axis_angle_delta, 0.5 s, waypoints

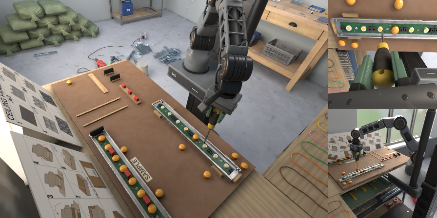R 395 377 219, 0 0 -100, 21 -98 0, 31. Base. Camera 850 581 680, -50 -50 -71, -77 64 9

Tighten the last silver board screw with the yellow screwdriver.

position: -0.1 3.5 0.3; rotation: 0.00 0.00 1.00 66.4; gripper: 2.1
